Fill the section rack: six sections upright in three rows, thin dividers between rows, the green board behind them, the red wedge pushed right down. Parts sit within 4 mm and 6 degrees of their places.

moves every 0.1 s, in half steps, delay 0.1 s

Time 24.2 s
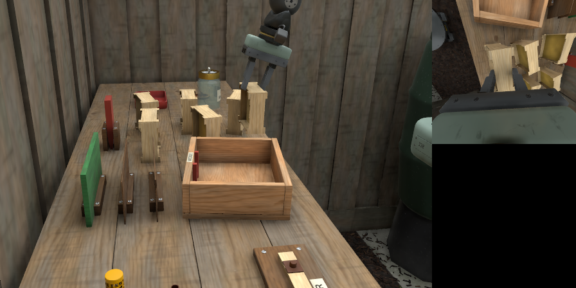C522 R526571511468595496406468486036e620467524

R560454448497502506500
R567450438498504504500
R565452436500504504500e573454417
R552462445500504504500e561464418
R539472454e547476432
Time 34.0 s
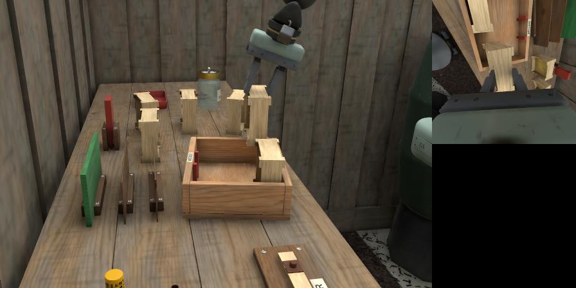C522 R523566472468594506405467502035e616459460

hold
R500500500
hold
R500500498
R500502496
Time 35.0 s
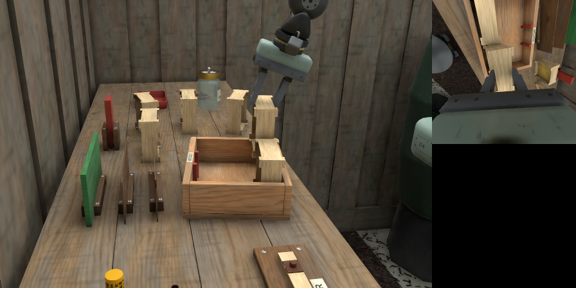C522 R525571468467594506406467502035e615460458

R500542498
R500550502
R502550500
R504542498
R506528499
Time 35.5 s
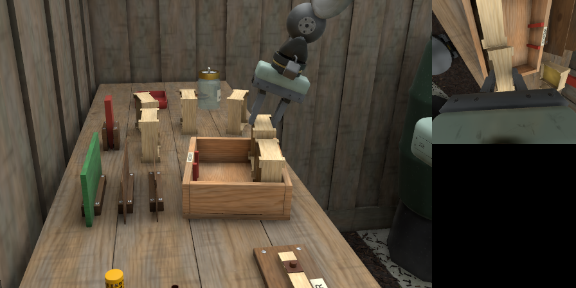C522 R525582467467594506406467502035e609463456

R506514501
R506506501
hold
hold
R500502500
hold
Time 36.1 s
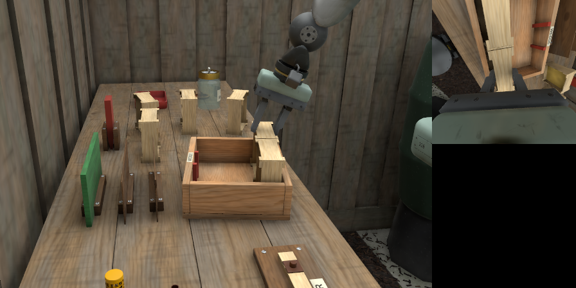C522 R526585467467594506406467502035e607464456

hold
hold
R500500500500500500510
R500500500500500500504
R502496500
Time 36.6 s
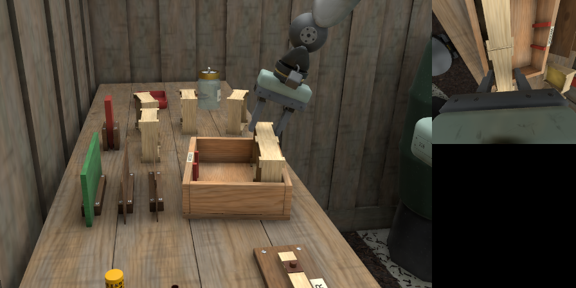C522 R526586467467594506406467502039e607464456

R506488499
R508476499
R510466499
R498466496
R475470489498498498500
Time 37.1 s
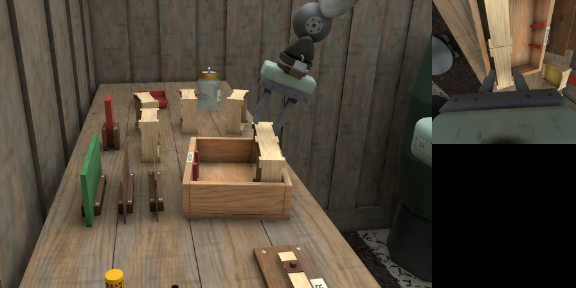C522 R527579467467594506406467502039e612461457

R441484484498494496500e469518489
R411500483498492496500e437536484
R396512479498490496487e421550486
R391514481496490498500e418556492
R394514479496490498500
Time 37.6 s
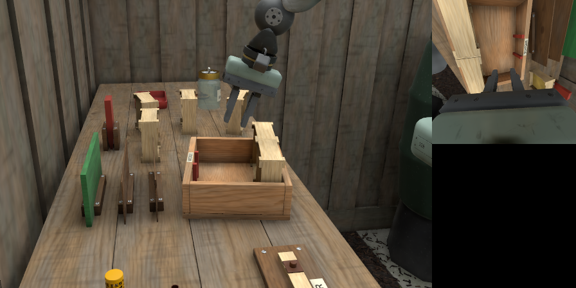C522 R504579462470596502405471496026e596472454

R392512479496490498500
R391512481498492498500
R393512481498492498500
R406512480496492498500
R425510486498494498500
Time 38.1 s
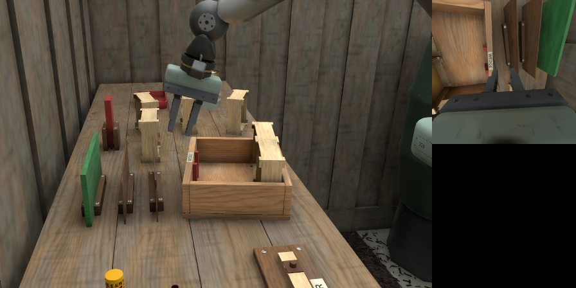C522 R476582457474597497404474489026e575492455

R451506491498496500500
R478502496
hold
hold
hold
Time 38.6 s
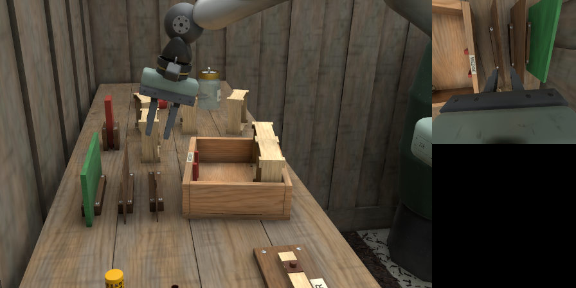C522 R469583456474597496404474487026e571498457

R496516498
R492530497502498500500
R490540497e487528491
R490536497500500502495
R492528497
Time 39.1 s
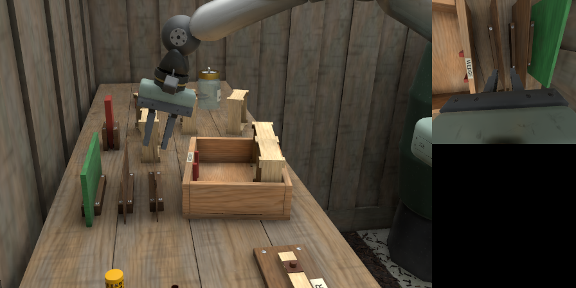C522 R468591455474597496404474486021e568503456

R496516502500500500493
R498508500
R498504500
hold
R500500500
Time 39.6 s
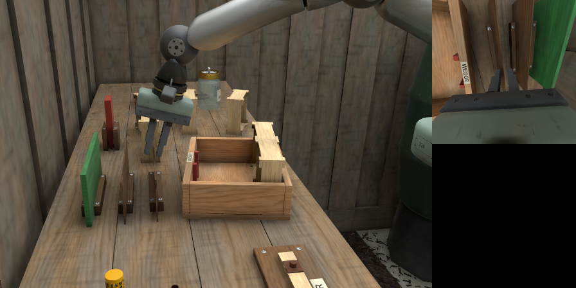C522 R467593455474597496404474486014e567505456

R500500498500500500486
hold
R500500500
R498500500
hold
R498494500
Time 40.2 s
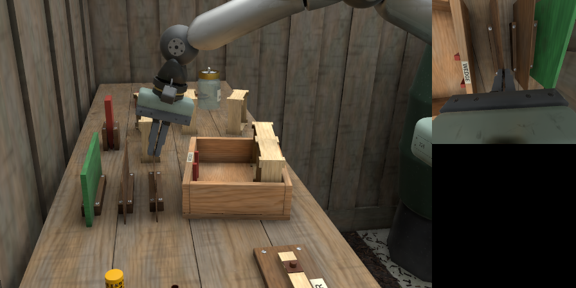C522 R467593455475597496404475486004e567505456

R500486500
R502480500
R504480500
R506482501
R510482501
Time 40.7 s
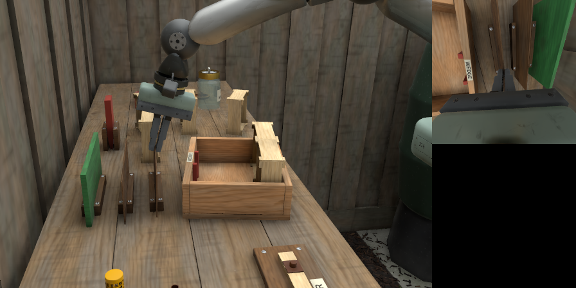C522 R468589455475597496404475486003e569502456

R516482502
R518484504
R514488503
R508488501
R512474501
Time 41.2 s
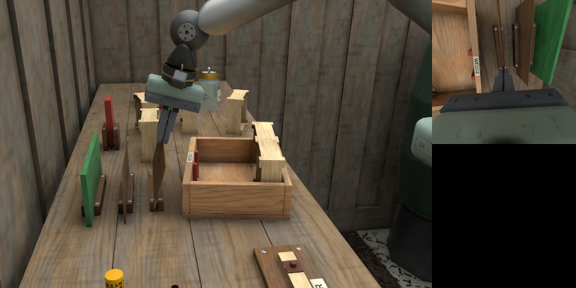C522 R472586456474597496404474486001e572496456

R522460504500502496500
R538442506499504494500
R552434507499506494500
R567438511497508492500e553440497
R581456512497508490500
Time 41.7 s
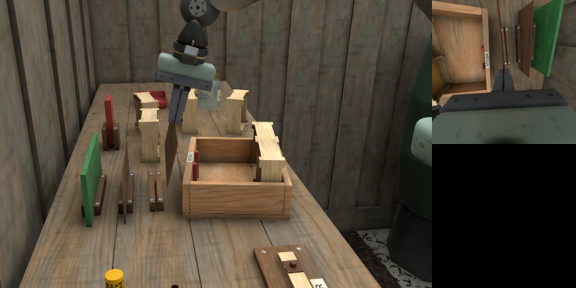C522 R482572457477597496403477490001e582483456

R591480513497508488500
R597498514497508488500
R595512514497510490500
R591516513499510490500
R575514512499506490500
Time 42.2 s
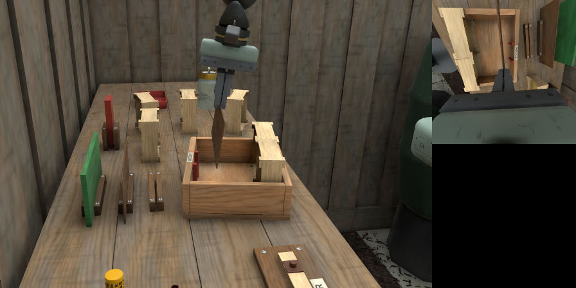C522 R504569460486599495401486498001e595472458

R553510509499504492500e524484500
R528506505
R510502499
hold
hold
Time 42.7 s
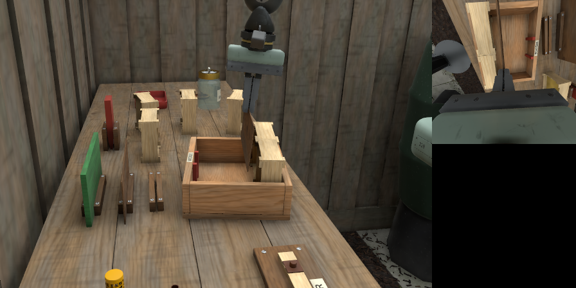C522 R517571462491599495400491502001e601467458

R500512500498500498500
R500524502498502498500
R499522506
R499512508
R499508506502500500500
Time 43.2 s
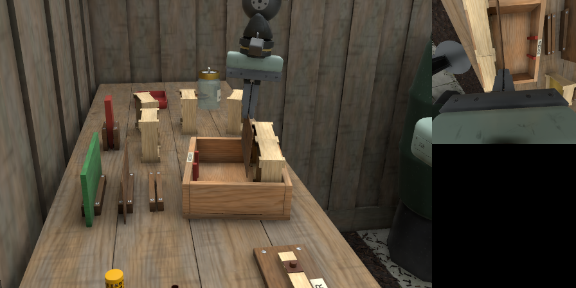C522 R517575463492599494400492503001e598469458

R500508502504500500500
R500512498508500501500
R498520496510500501500
R498530496
R500536496
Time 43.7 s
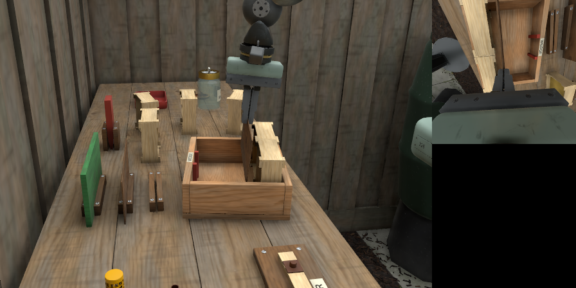C522 R517579462491600500400491502001e597471455

R500540498
R500542498
R500534498
R500524500
R500512500
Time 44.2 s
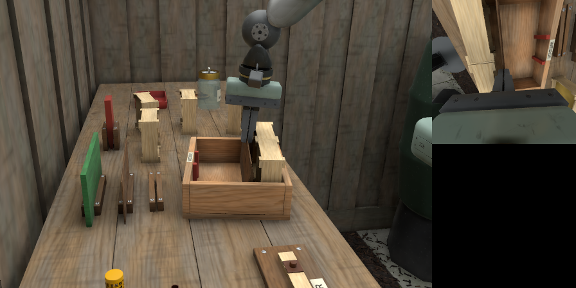C522 R517589462491600500400491502001e592474454

R500506500
hold
hold
R500500500500500500500
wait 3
R500500500500500500510
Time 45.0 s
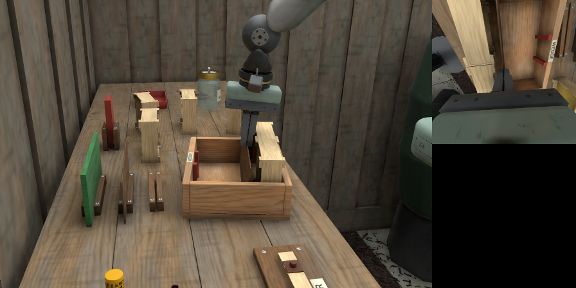C522 R517590462491600500400491502001e592474454

R500500500500500500507
hold
R500496500
R502488500
R502478500
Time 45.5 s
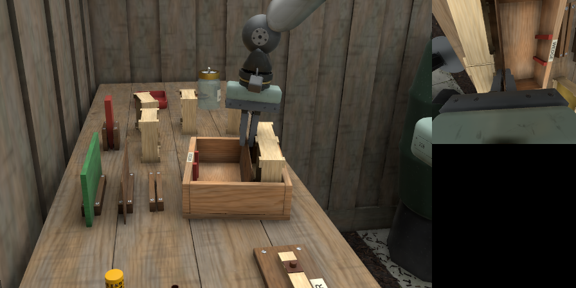C522 R517589462491600500400491502007e593474454

R504472500500502498500
R504466500
R502462500500500500500
R487462509500498502500
R469468523500496504500
